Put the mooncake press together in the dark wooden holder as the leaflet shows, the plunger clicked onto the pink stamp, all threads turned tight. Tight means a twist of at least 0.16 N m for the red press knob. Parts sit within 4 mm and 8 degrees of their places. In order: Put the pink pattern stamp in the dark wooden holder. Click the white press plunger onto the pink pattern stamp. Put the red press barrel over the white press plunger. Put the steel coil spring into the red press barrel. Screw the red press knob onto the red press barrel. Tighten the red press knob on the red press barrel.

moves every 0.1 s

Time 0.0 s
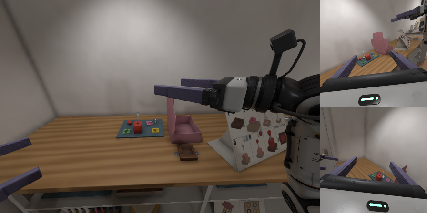C524 R508518330422507562562504578128e594580285 L424552298560507579579504439128e398606201

hold
B500500495
B501500482
R501500500 B503500465
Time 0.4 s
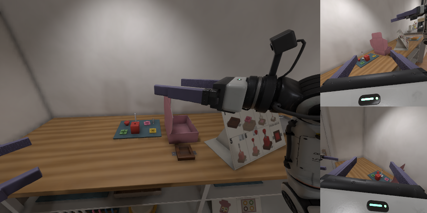C524 R508518330422507562563504578128e594580285 L424552298560507579579504439128e398606201

L501500501 B504500451
B504500441
R501500500 L501500500 B505500436
B505500437
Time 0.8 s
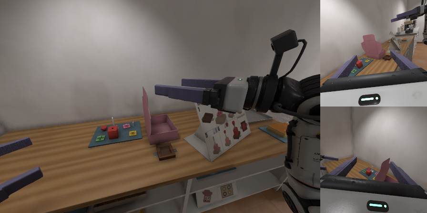C524 R508518330422507562563504578128e592580287 L424552298560507579579504439128e399606198

B504499443
B503499453
B502500467
R499500500 L499500500 B501500484
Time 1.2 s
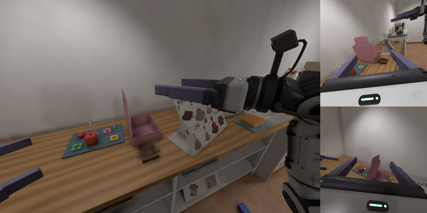C524 R508518330422507562562504578128e594580285 L424552298560507579579504439128e398606201

R497500500 L498500499
hold
hold
hold
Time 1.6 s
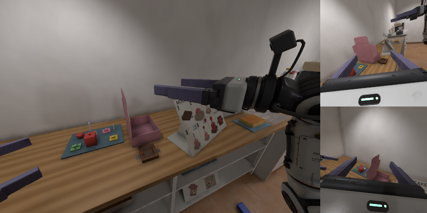C524 R508518330422507562563504578128e594580285 L424552298560507579579504439128e398606201

R510500500500502500500 L499503508498497500460
R522500500500505500500 L499507518496494500460
R533500500500508500500 L499511528494490500460
R540500500500510500500 L497515536492487500460
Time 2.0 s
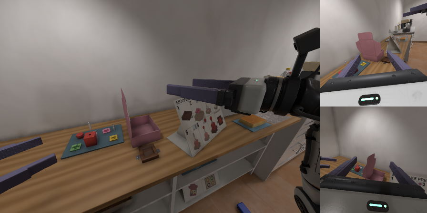C524 R519517329428507569569504572128e599581281 L423556308551513585586500449092e395604201

R544500500500510500500 L496517539491485500460
R544500501500510500500 L496517541491484500460
R544501501500511500500e517503482 L496517541491484500460e478487530
R544501500500511500500e514504482 L496518541490484499476e481488539
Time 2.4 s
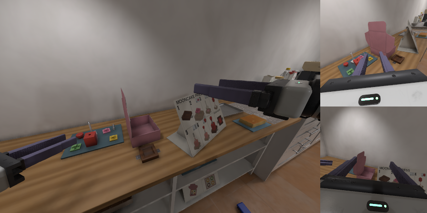C524 R539517329440506580580504560128e608582273 L422563326531526592595494470038e385598210

R544500500499510500500e513503482 L495517541490484499500e485488546
R542500500500510500500 L495517541491484500500e492490551
R532500500500508499500 L495518540491483500500e501494555
R521500500500505499500 L495518540490483500500e510497558
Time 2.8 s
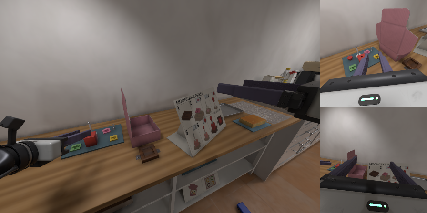C524 R555518329451507587587503549128e613584265 L420572344508539592599491495038e382594232

R511500501500503500500 L495517540490484500500e519499558
L496517539491484499500
R501500500 L497517539491485499500
L498517539490485500500e519484547
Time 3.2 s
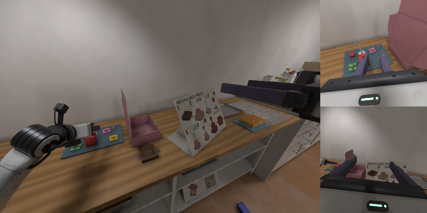C524 R557518329453507588588504547128e613584264 L419579362487552584598491520038e392594256

R500500500 L498518538490484500500e510470545
L497517538490484500500e508465542
L497517537490485499500e515465540
L497517536491485499500e522468537
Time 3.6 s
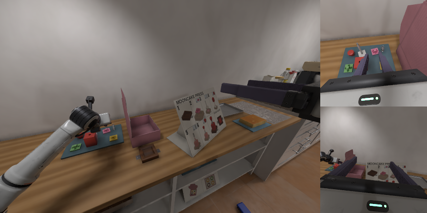C524 R557518329453507588588504547128e613584264 L417587378468564570590496544038e398579275

L496517532493487500500e525475531
L496518527494490500500e522479523
L496516520e511484513
L496513513e501490505
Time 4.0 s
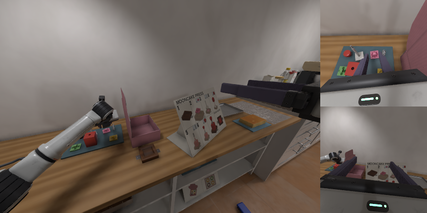C524 R557518329453507588588504547128e613584264 L415595389460569560584500555038e407570285

L497508506500500499500e498495501
L499502502
hold
hold
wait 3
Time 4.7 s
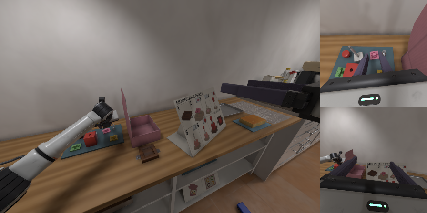C524 R557518329452507588588504547128e613584264 L415596390460569560584500555038e407568285

L496509506500500500490e500498501
L493517511e500495502
L492520514e501491504
L492519514e502491504
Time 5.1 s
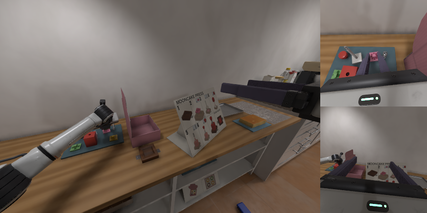C524 R557518329452507588588504547128e613584264 L412602394460569560583500555028e407566286

L493515511e502493503
L496510507e501495502
L498505503
hold
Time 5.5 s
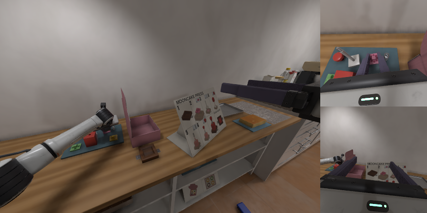C524 R557518329452507588588504547128e613584264 L410607398460569560583500555028e408564288

hold
L500500499500500501480
hold
L500500500
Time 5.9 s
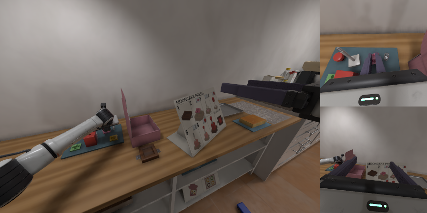C524 R557518329452507588588504547128e613584264 L410607397460569560583500555013e408564288

hold
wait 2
L501490499e496491500
L503481495e491485499
L509479482500501499500
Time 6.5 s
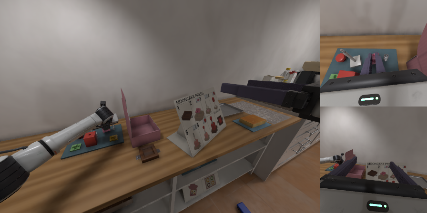C524 R557518329452507588588504547128e613584264 L411603397460568561584500555013e406561288

L516482469
L519488460499502500500
L522496456499503500500
L523501455499503500500
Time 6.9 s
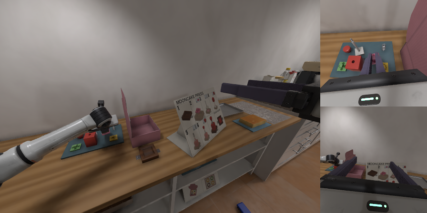C524 R557518329452507588588504547128e613584264 L419597380463568563586500552013e396561281

L523502454499502500500
L524502454499502500500
L525502455499502500500e491499493
L528502457499502500500e495488500
